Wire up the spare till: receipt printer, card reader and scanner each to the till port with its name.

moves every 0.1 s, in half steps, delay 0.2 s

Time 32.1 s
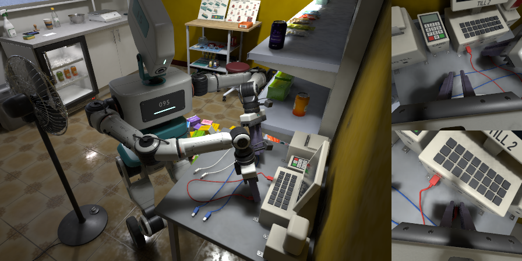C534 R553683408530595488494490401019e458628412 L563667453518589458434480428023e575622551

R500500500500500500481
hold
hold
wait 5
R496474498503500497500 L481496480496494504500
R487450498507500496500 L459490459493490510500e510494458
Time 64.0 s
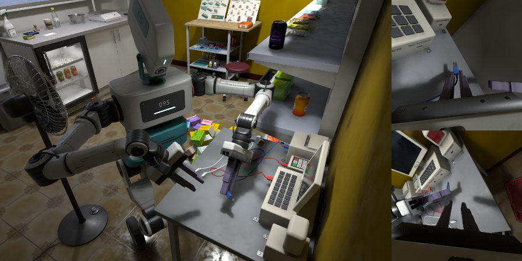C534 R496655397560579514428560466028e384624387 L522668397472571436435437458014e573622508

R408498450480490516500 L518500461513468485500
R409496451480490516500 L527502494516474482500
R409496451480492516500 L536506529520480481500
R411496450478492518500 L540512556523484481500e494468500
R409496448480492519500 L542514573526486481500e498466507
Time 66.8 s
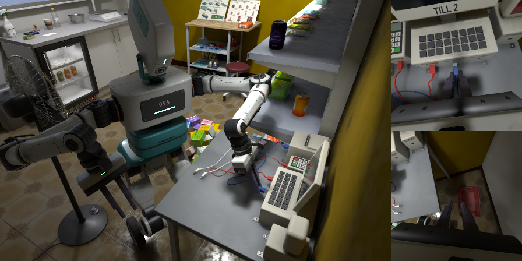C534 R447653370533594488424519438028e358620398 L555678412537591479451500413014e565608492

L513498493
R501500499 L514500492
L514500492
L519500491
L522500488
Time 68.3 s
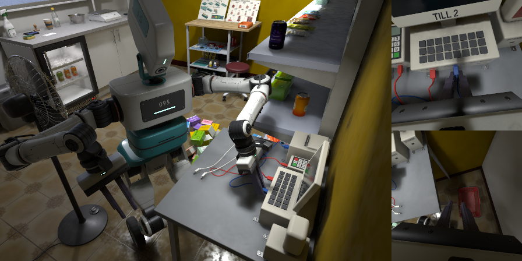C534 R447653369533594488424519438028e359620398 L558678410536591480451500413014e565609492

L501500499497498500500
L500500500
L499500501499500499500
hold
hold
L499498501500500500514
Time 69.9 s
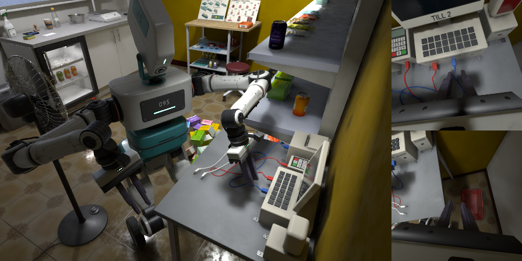C534 R459653374534593490429519433028e366620394 L548668414532593483444504418028e564604492

R534500512499494499500 L453498514524528511500
R521500508 L453498514521530510500
L454498516520530512500
R501498501 L456496517518530510500
L456494517517532512500
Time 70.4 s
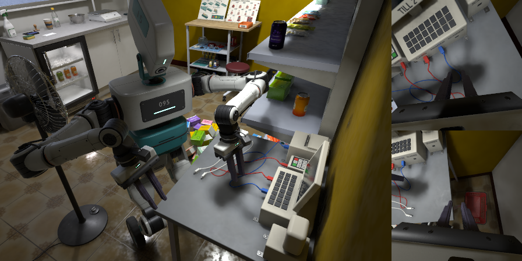C534 R469653378536593492433520429028e375619390 L535666418520598496423513438028e559603486

R500500500 L459494517515532513503
L460496519514532514500
L460494519511532514500
L463494519508532514500
L466496519505534514500
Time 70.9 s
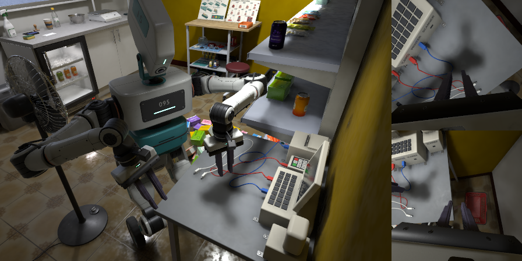C534 R469653378536593492433520429028e375619390 L523665423508599506407510466031e557604483

L468496519505534514500
L471494516502534514500
L473496515501534516500
L476498515500534514500
L477498514498534513500
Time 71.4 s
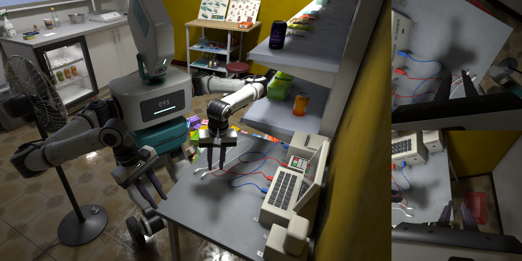C534 R469653378536593492433520429028e375619390 L514663428498600509400498498031e558606483

L480496511497536514500
L483498511495536513500
L486500511494534511500
L486500508493534513500e511510512
L486508508493534513500e512514513
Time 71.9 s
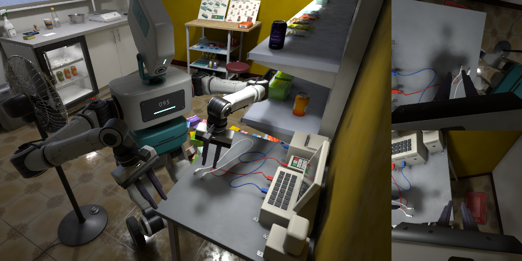C534 R469653378536593492433520429028e375619390 L509663431489599508406487531031e560609485

L486520508493534513500e514520514
L488536508493528510500e510530507
L489550505496518507500e510534507
L491546503498508504500
L496528501
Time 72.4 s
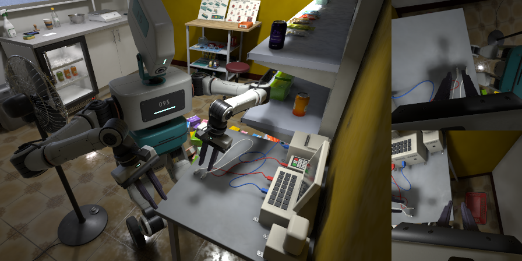C534 R469653378536593492433520429028e375619390 L505669433480598506421481558031e563615488

L499510501
hold
hold
hold
L499510501499498499489
L497522503499494499500
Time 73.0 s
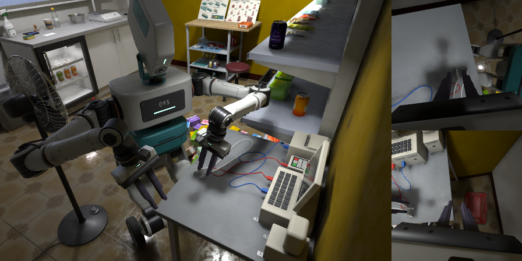C534 R469653378536593492433520429028e375619390 L504674434479598506422480559031e564618488

L494528503501492499500
L494530503
L494528503500496500500
L496522501
L497514500
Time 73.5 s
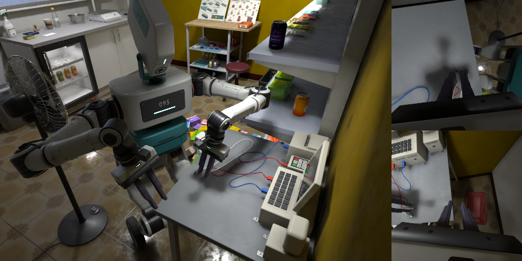C534 R469653378536593492433520429028e375619390 L503679434480598505419481556020e564621489

L497510500
hold
hold
L500500500500500500480
hold
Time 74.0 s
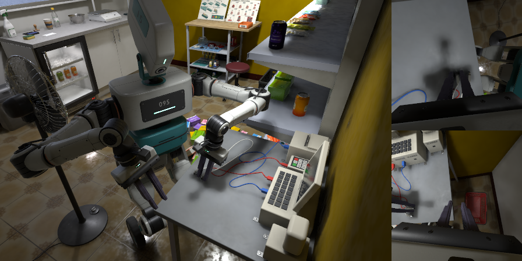C534 R469653378536593492433520429028e375619390 L503683435480598505419481555020e564623489

hold
hold
hold
hold
hold
hold
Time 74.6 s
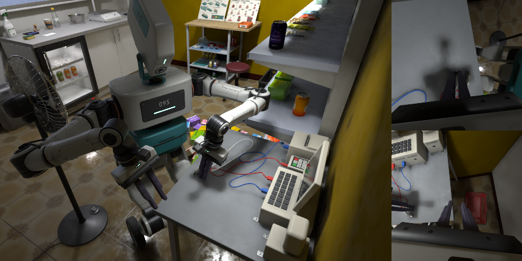C534 R469653378536593492433520429028e375619390 L503683435480598505419481555008e564623489

L503474497501498501500
R503500503500500497500 L506450494501492504500
R517502517502506493500 L514448486501484510500
R535506533506512489500 L520462478502476517500
R555510550508518482500 L525478474504472521500
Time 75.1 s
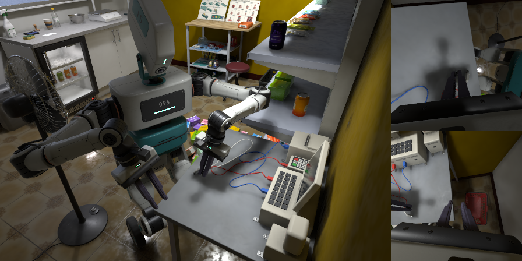C534 R469653378538592491432521429028e375620390 L503677434477597504417479552008e565621489

R565512560509522478500e513504496 L523488475504470521500
R568510565511524476500e519506493 L523492475502470520500
R570510565511524476500 L523494472502472520500
R570510565512522475500 L525494471502472520500
R569512564512522475500 L526496472502470520500
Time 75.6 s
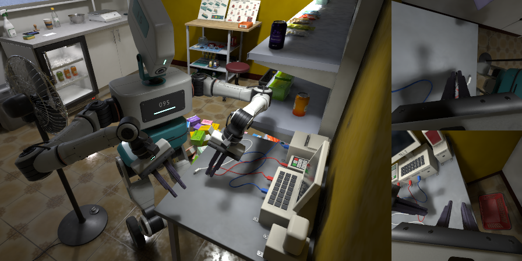C534 R485656393552585490426539446028e379621388 L510671427459591498412461528008e568623495

R568512563512524475500 L525494474502470520500
R569512564511524476500 L523492472502472520500
R571512563511524476500 L526494472502472520500
R572514558511524476500 L526494472502470520500
R564518544509518480500e573532505 L528494471502470520500
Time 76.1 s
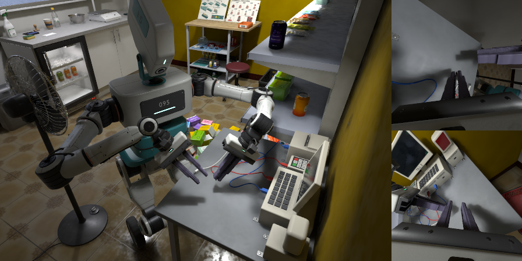C534 R504659411567573485427560467028e393627386 L517670419444582487417444503008e570627499

R550520527506512486500e554526507 L525494471504472518500
R529514511 L520494475502476517500
R513508502 L516496482501482513500
L512496489501488507500
hold
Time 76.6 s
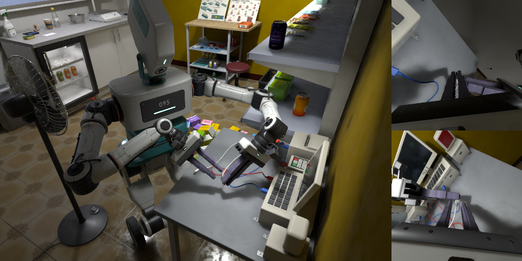C534 R517663419573565480432571479028e410634387 L523668412435572474430431482008e572631503

hold
hold
R511512497499500499500
R523520495499498499500
R527524494
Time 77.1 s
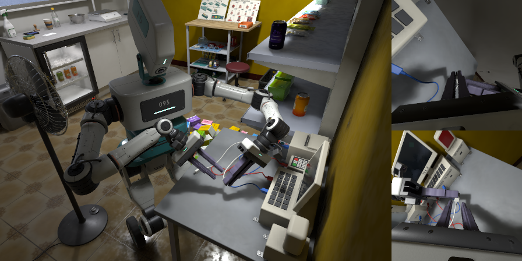C534 R518664419574565480432571479028e410635387 L524668411435571472432429479008e572632504

R524520494
R516514496
R510508499
R504504499
hold
